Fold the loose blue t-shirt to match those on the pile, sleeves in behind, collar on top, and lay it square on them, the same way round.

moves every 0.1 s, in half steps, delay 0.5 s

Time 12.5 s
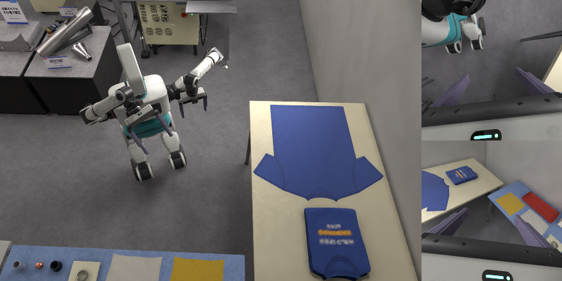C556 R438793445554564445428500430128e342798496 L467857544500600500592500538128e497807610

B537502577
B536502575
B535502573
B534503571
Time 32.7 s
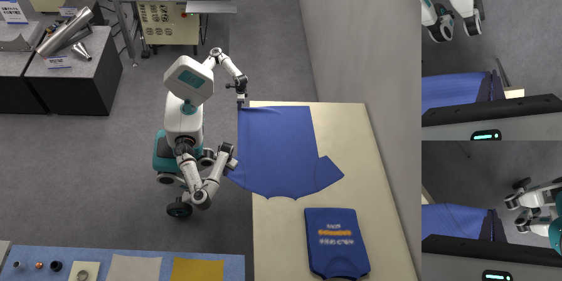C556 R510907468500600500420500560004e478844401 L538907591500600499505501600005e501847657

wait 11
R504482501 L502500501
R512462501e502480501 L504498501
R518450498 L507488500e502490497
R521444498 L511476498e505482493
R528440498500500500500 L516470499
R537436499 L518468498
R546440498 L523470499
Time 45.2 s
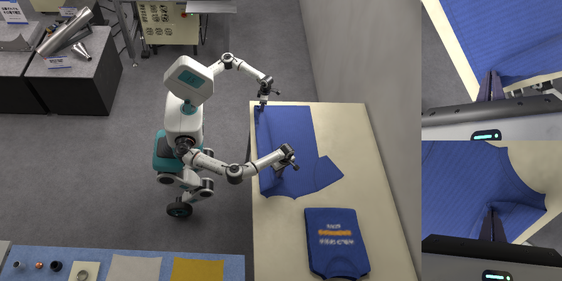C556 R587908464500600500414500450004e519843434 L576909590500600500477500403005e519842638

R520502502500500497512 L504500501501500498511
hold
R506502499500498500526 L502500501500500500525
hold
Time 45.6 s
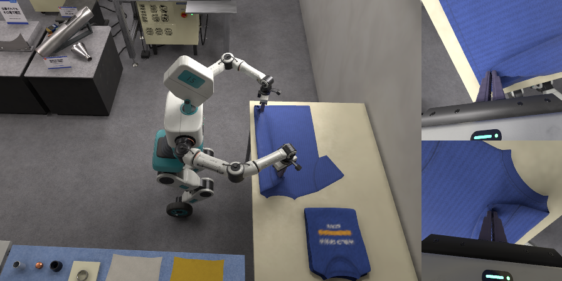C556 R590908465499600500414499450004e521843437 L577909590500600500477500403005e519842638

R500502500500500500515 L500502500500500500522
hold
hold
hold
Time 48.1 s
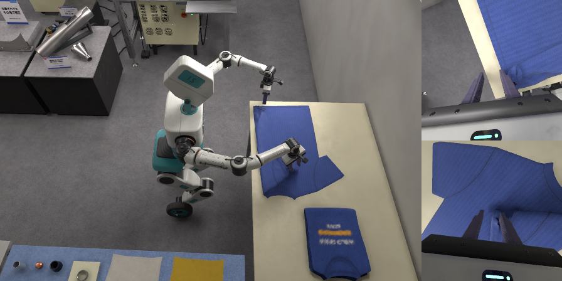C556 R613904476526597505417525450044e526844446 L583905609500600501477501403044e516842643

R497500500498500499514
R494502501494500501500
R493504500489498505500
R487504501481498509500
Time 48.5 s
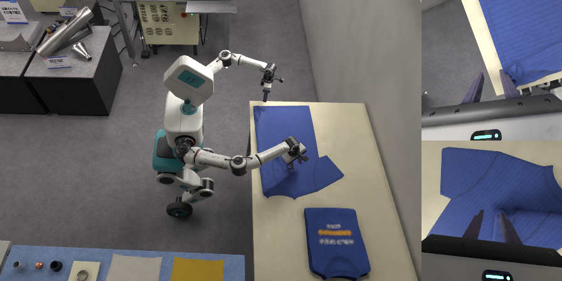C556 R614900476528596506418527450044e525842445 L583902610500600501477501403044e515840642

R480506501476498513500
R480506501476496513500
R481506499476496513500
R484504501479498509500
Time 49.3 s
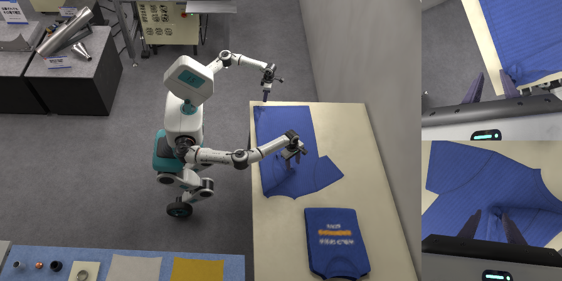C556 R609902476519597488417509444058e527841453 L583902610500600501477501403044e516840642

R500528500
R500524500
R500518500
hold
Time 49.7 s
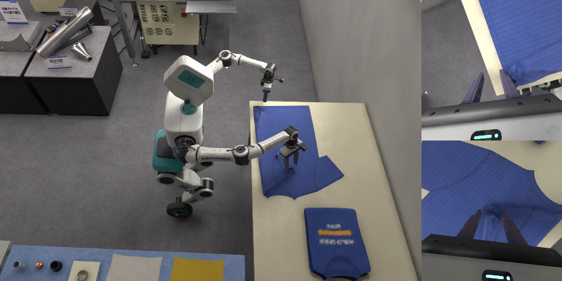C556 R607903476515597478418500443058e529841459 L583902610500600501477501403044e516840642

hold
R500500500500500500488
hold
hold
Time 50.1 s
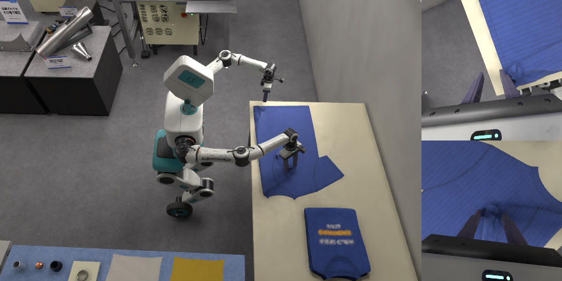C556 R607909476514597478418500443058e529843459 L583902610500600501477501403044e516840642

hold
R500500500500500500488
hold
R500500500500500500490
R500500500500500500490
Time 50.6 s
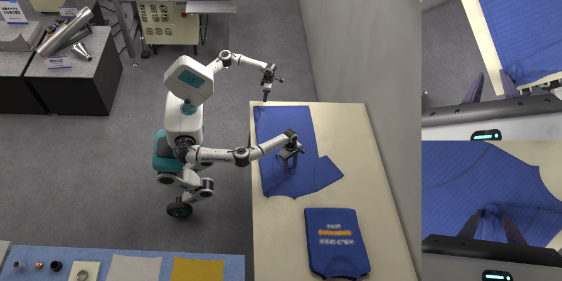C556 R607909476514597478417500444048e529844459 L583902610500600501477501403044e516840642

R500500500500500500497
hold
hold
hold
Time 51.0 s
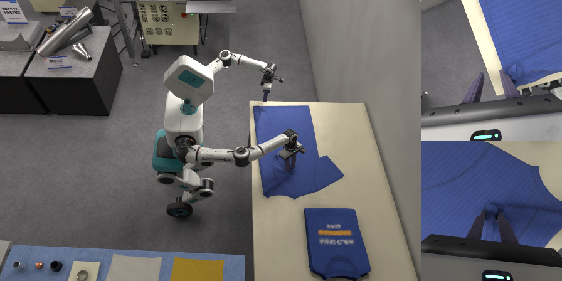C556 R607909476514597478417500444025e529844459 L583902610500600501477501403044e516840642

R500500500500500500490
R500500500500500500490
R500502500500500500494
R500502500500500500494
hold
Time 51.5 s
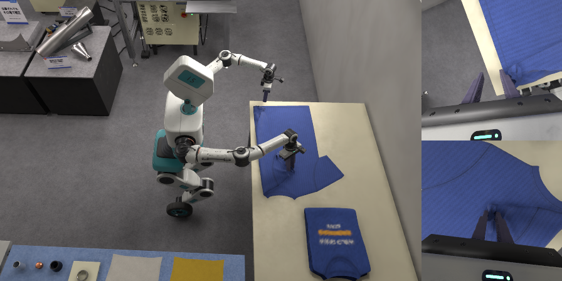C556 R607909476514597478417500444021e529844459 L583902610500600501477501403044e516840642

hold
hold
R500500500500500500490
hold
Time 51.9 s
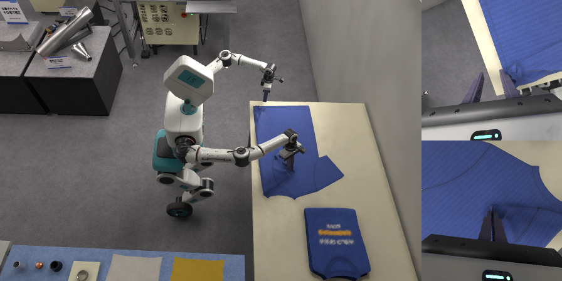C556 R607909476515597478417500444004e529844459 L583902610500600501477501403044e516840642

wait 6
R500498500
R496484499
R490466498
R482456495503500502500
R476454496505500503500
R476452496507500505500
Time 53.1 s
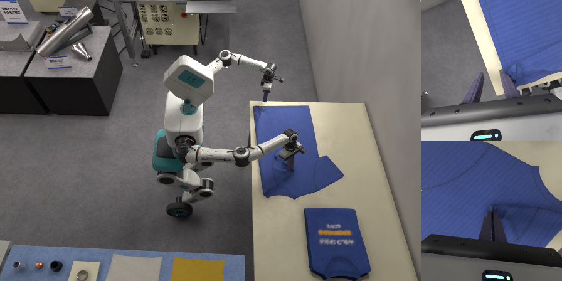C556 R607909476515597478417500444003e529843459 L583902610500600501477501403044e516840642

R473450496507500505500
R461446497505500506500
R449442493505500506500e475464463
R443440494508500506500e473464459
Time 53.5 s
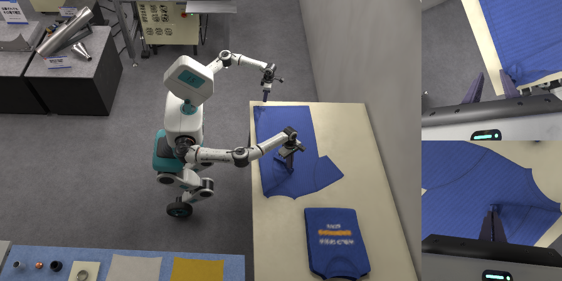C556 R604902475514597480418500443003e528840456 L583902610500600501477501403044e516840642

R443440494510500507500e473470462
R440450492507500507500
R435460491507500507500
R434462493507500507500
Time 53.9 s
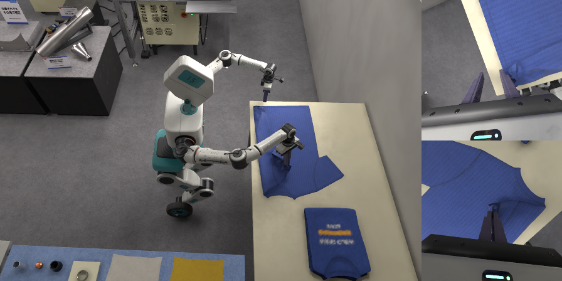C556 R597890475511598484418500443003e525834450 L583902610500600501477501403044e516840642

R434464493507500507500
R436476494507500507500
R437488495510500507500
R439494496510500507500
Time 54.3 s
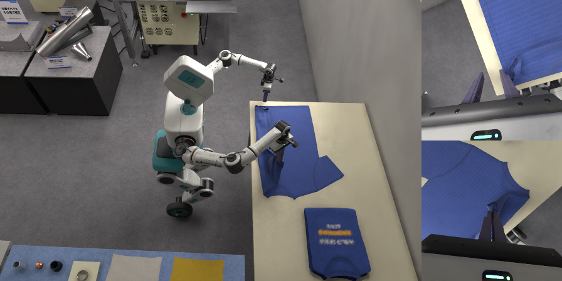C556 R583878473508599490418500443003e518827440 L583902610500600501477501403044e516840642

R439496496507500507500
R442504499
R451512500
R473510500
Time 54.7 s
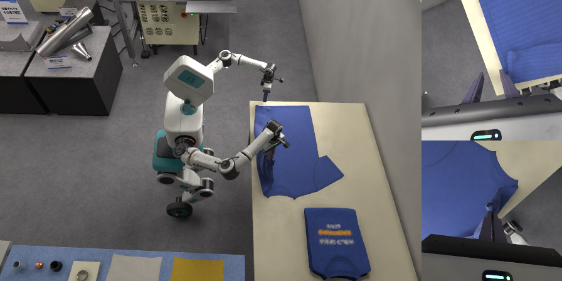C556 R569872472504600495418500443003e511825431 L583902610500600501477501403044e516840642

hold
R500502500 L500500500
Re496494499
hold
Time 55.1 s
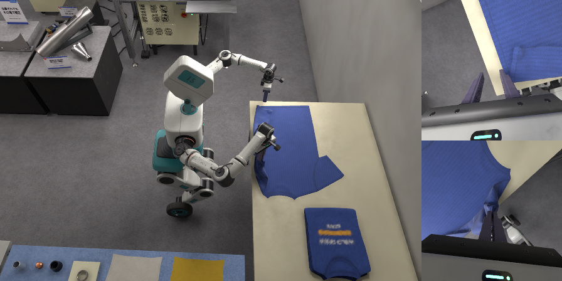C556 R556872471501600499418500443003e505827422 L583902610500600501477501403044e516840642

hold
hold
hold
hold
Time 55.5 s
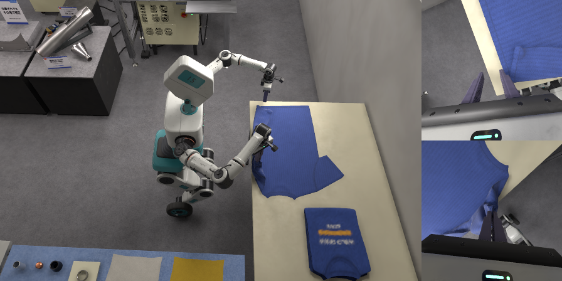C556 R554873471500600500418500443003e503828420 L583902610500600501477501403044e516840642

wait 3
R490502500
R479504502
R469506505
R461508507
R458510507
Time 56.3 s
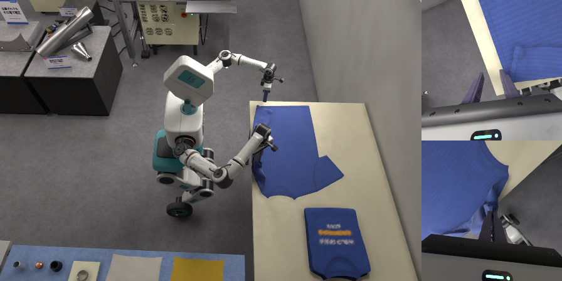C556 R554873471500600500418500443003e503827420 L583902610500600501477501403044e515840642

R458510507
R467508506
R475506504
hold
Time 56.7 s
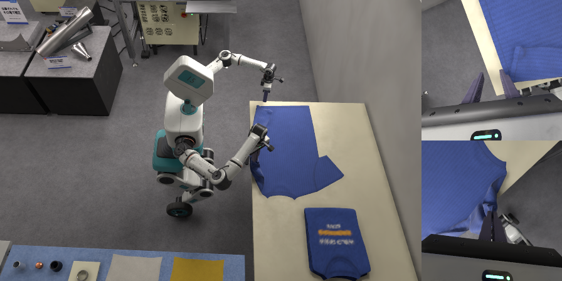C556 R549874472500600499418500443003e501828419 L583902610500600501477501403044e515840642

R496500499
hold
R500500500
hold
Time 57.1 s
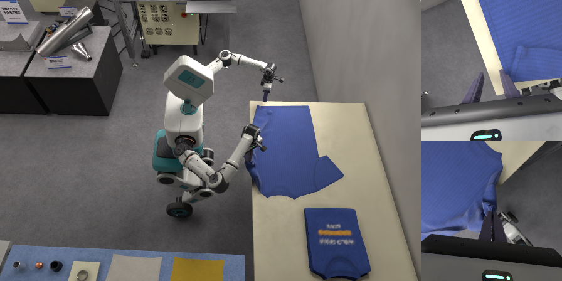C556 R540876473500600499418500443003e498829415 L583902610500600501477501403044e515840642

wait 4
R527498497
R553494491
R564494489e522494521
R563496490e521492522
R565508492e524500522
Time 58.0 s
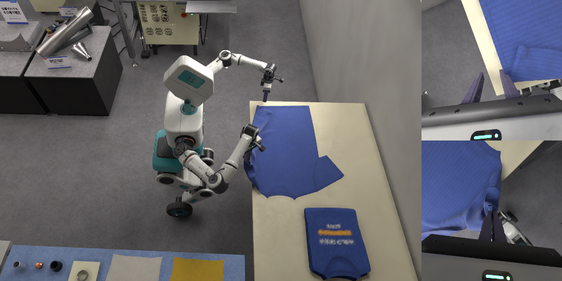C556 R539876473500600500418500443003e497829415 L583902610500600501477501403044e515840642

R567524491e527508521
R567532491e528512522
R565534492e529512525
R562538492
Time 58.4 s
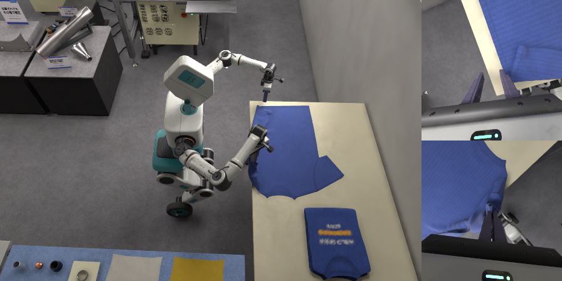C556 R550875471499600500418499443003e501829418 L583902610500600501477501403044e515840642

R557544491
R555546492
R552548492
R549550493
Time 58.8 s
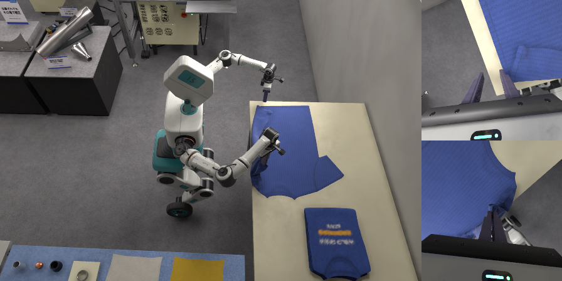C556 R565880470499600500418499443003e508830424 L583902610500600501477501403044e515840642

R545550492
R533542494
R522530496
R511514498
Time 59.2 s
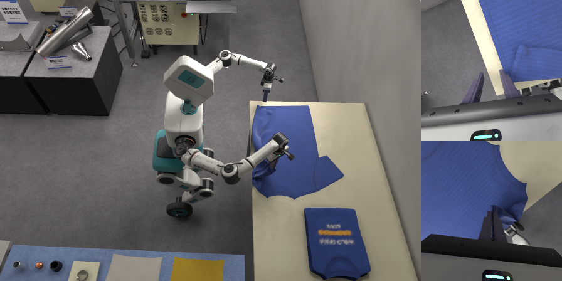C556 R578890468499600500418499443003e514834429 L583902610500600501477501403044e515840642

hold
hold
hold
hold
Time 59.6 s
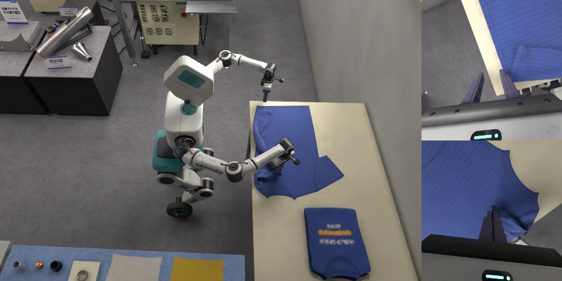C556 R586900466499600500418499443003e519839434 L583902610500600501477501403044e515840642

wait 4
L504500483500504500496
L508500464500510500500
L511500442500516500500
L515500430500520500500
L517502424500522500500
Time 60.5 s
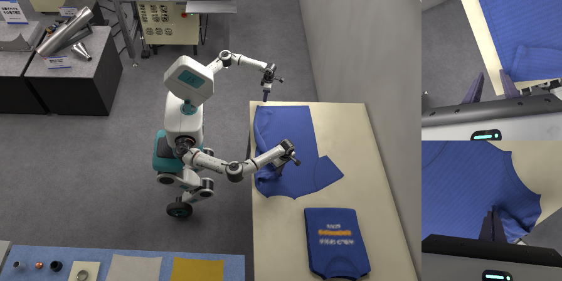C556 R587901466500600500418500443003e519840435 L583902610500600501477501403044e515840642

L516502425500522500500
L514500439498518499500
L508500457498512499500
L505506479500506500500
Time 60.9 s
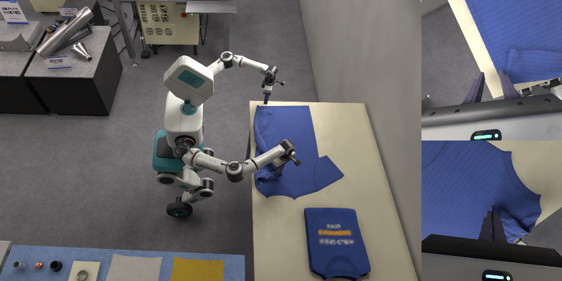C556 R587901466500600500418500443003e519840435 L584902602500600501470501405040e519840638

L502512494
L500518500
L500524500
L500526500
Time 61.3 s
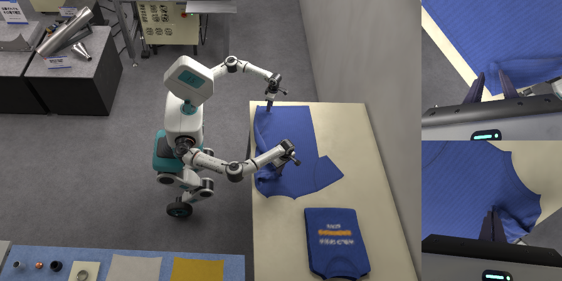C556 R587901466500600500418500443003e519840435 L588902587500600501455501411040e525840627

L500526500
L500520500
L500514500498500499494
L500508497
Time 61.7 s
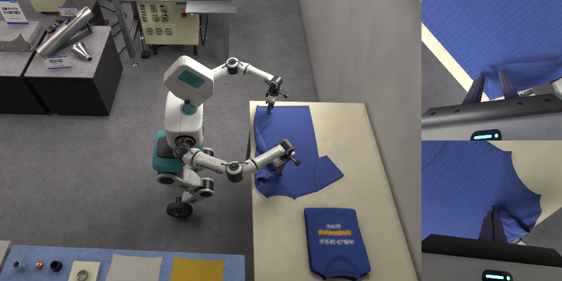C556 R587901466500600500418500443003e519840435 L588905584500600501453501412040e526841625

L498502496500500500490
L496502495
L496502495500500500485
L498500496
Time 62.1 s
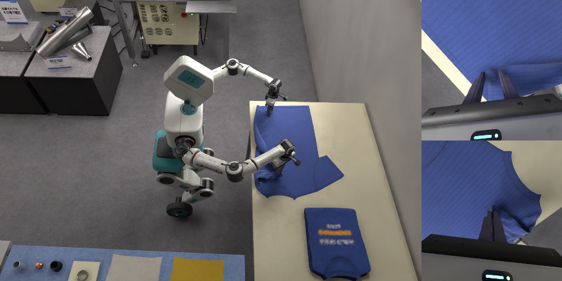C556 R587901466500600500418500443003e519840435 L588910584500600501453501412040e526844626

L499500494500500500494
L497502493
L496502495500500500495
L498502496
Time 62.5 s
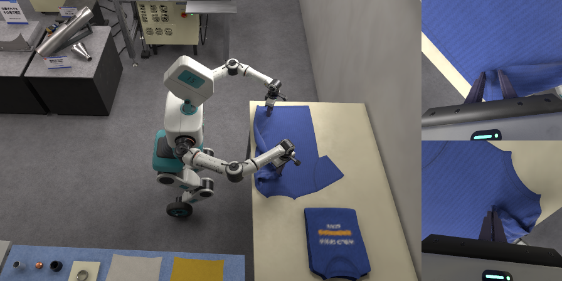C556 R587901466500600500418500443003e519840435 L588911583500600500453500412030e526844626

L498500496500500500496
L497500493
L497502493500500500495
L496502495500500500495
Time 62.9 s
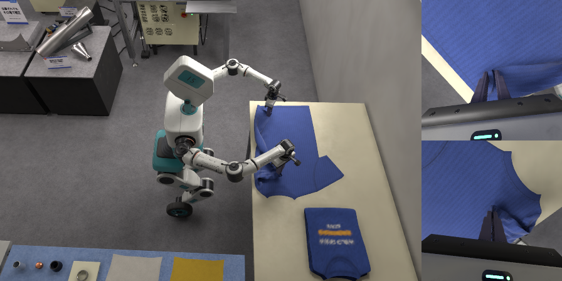C556 R587901466500600500418500443003e519840435 L587911582500600500453500412019e526844626

L498502496
hold
hold
L500502500500500500490
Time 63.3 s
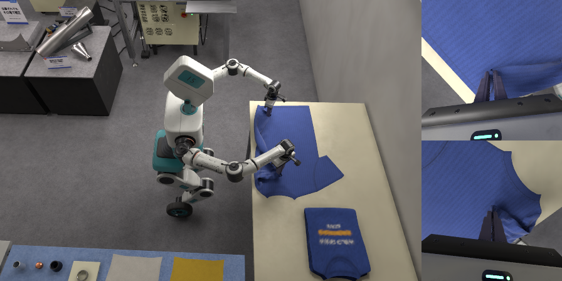C556 R587901466500600500418500443003e519840435 L587911581500600500453500412010e526844626

hold
hold
R503482500500502500500 L497480508500496500500
R506464499500504500500 L496460517500490500500
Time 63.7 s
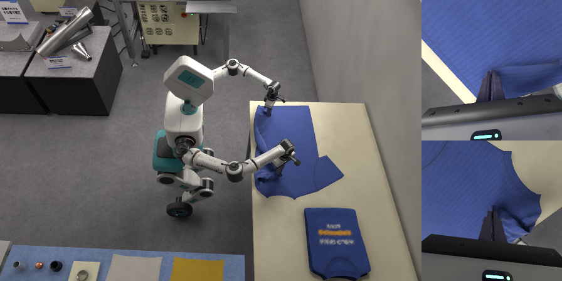C556 R587901466500600500418500443003e519840435 L586911580501600500453500412004e526844625

R507456500500504500500 L497450522500488500500
R506456499500506500500 L496452524500488500500e491472509
R492446497500514500500 L486458530500484500500
R477436498500524500500 L471462538502478501500
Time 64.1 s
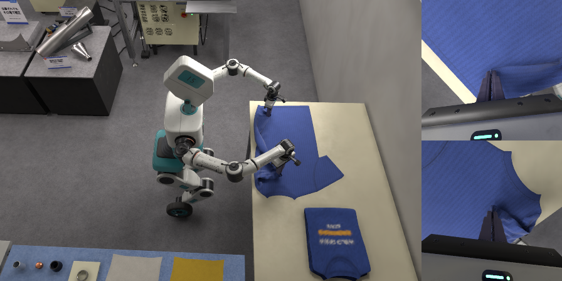C556 R587901466500600500418500443003e519840435 L586911580500600500453500412004e527844625

R461432500500528500500 L461464541502476501500
R448434500499530502500 L456466538499478502500
R437442502499532502500e465466470 L453472533499484502500
R429450504502532501500 L450476529502490501500
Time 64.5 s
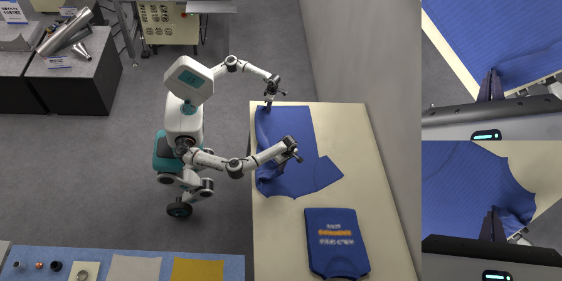C556 R588891466500600500415500447003e520836437 L585900585501600500461500408004e524839628

R419462504502532501500 L449478520502494501500
R412472504500532503500e449478457 L449484513
R407484503500532503500e444476458 L450490509
R404496504500532503500e445488456 L448498505
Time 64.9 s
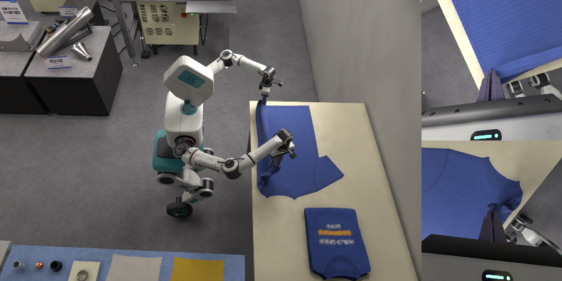C556 R579876466501600499406500467003e515829434 L576892593501600500477500403004e518836637

R403508505500532503500e449502457 L447504502
R405518507500532503500e453510459 L449508503
R413528505500532503500e456516462 L453514504
R426532504502530504500e463516469 L459518503
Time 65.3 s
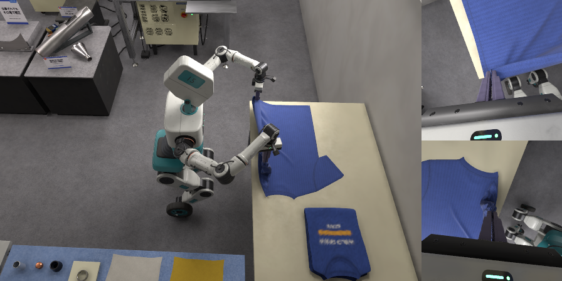C556 R561868467501600499400501491003e505824424 L565888597501600500481501402004e510834646

R456522503502518504500 L476512503
R484508501502506501500
hold
hold
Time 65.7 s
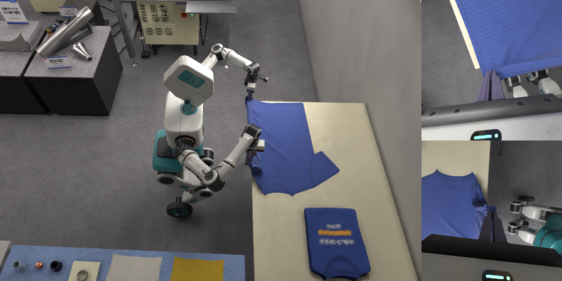C556 R540871468501600499401501515003e493823415 L554889598501600500480501402004e504835652

L500500500
hold
hold
hold
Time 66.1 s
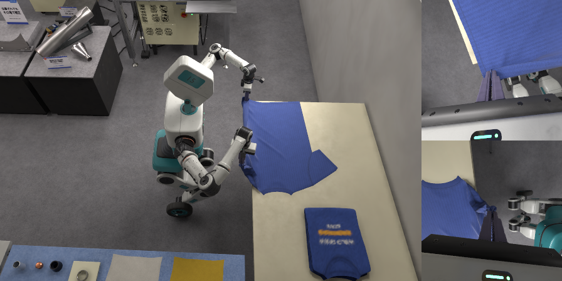C556 R532874469500600500404500526003e488825411 L550891598500600500481500402004e501837655

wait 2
R504496501 L497500500
R523482509500490500500 L487496501
R545466517500478500500 L482490502
R562460517498474499500 L502486501500498500500
R575462511498474499500 L529482501500496500500
R584474505500472500500 L543484498500494500500
R587488502500472500500e542490544 L546492498500494500500
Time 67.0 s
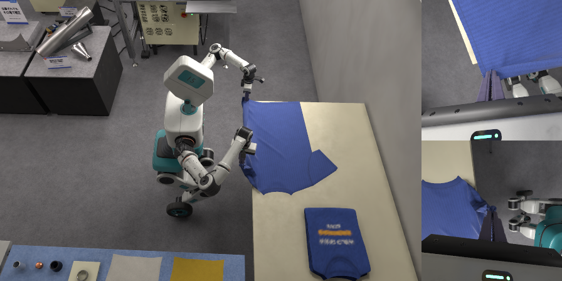C556 R532874469500600500403500526003e488825411 L549891598500600500480500402004e501837655

R588504501500474497500 L546500498500496500500
R587516498500474497500 L546506501501496498500
R586528497500472497500 L546512501501496498500
R583536497500472497500 L543516498500494500500e519496479
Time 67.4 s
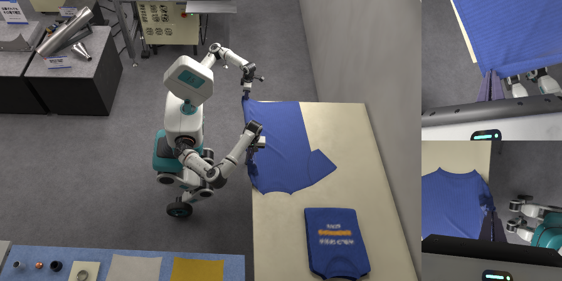C556 R545866472499600500400499508003e497821419 L550888599500600500482500402004e502836654

R578546496497472493500 L541522497
R576552497498472489500 L540526499501496498500
R567556498498474489500 L536530498500494497500
R557560499498478489500 L533530499500494497500
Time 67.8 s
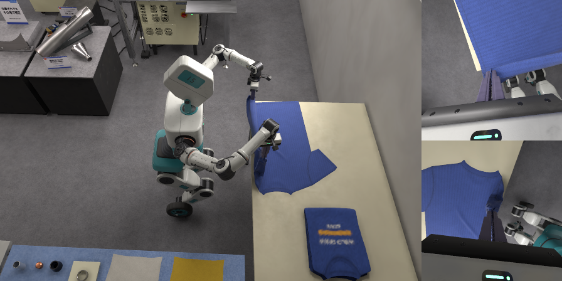C556 R564866472499600500401499487003e507821429 L560888598500600500485500401004e507835649

R550560498498480489500 L526530501
R543556498498480489500 L522528501500496500500
R534554500498484489500 L519528501500494500500
R526550501500486490500 L517526500
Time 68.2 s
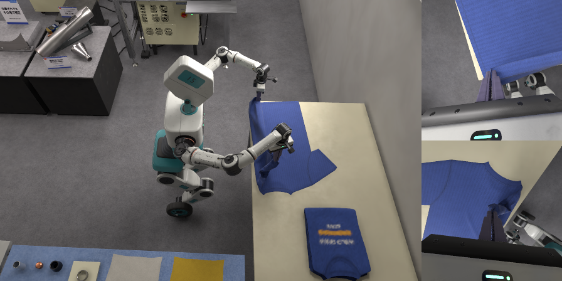C556 R581876472502600500406502466003e516826437 L570893598499600501489501401004e512835644

R514530500499492494500 L508516499501498498500
hold
hold
hold
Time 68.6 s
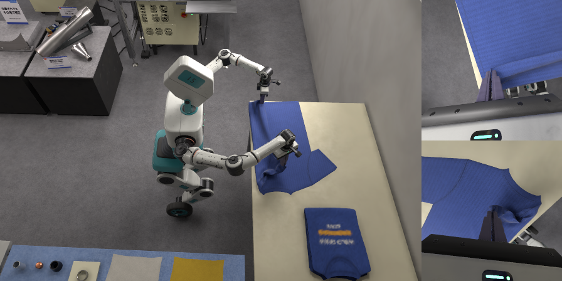C556 R593889471509600499413507452003e520833439 L576899598500600500492500400004e515838642

hold
hold
hold
L500500500500498500500
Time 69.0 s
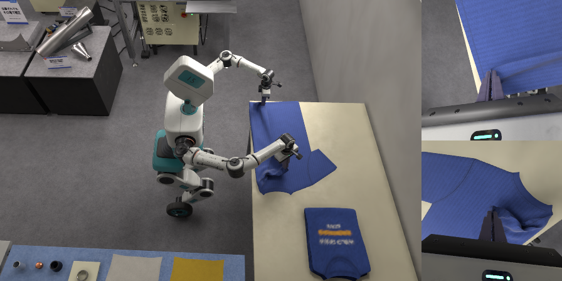C556 R596896472513599499416511446003e520836439 L578903598500600501494501400004e517839641

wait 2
R500500500501498498500
R498500499500498500500
R491500499500500503500 L497500500
R483500500501500506500e497492498 L493500503
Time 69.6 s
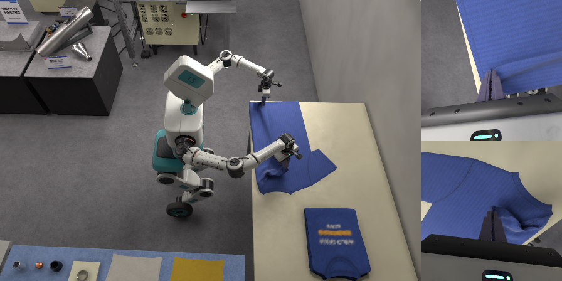C556 R596895472513599499416511446003e520836439 L578903598500600501495501400004e516839641

R474498499500500507500 L489500502
R466498500500500510500 L486500500
R461500500501498513500 L484500501
R461500500501498513500 L484500501499500502500
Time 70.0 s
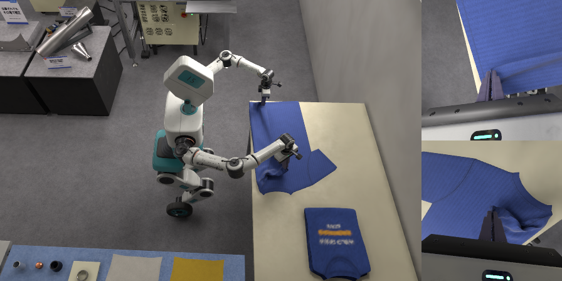C556 R596896472513599499417511446003e520836438 L578903598500600501494501400004e516839641

R468498500500500510500 L487500501
R478498499501500508500 L490500500
R490500500
hold
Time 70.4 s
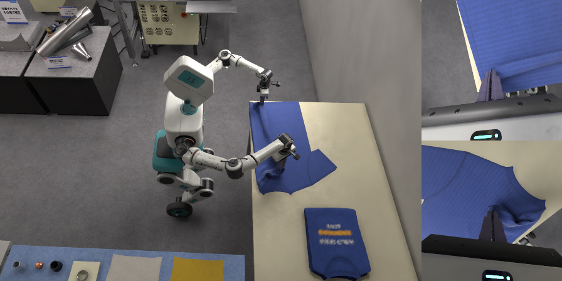C556 R589895471507600499416506446003e519835437 L575903598500600501494501400004e515840642

R500500500
hold
hold
L500500500
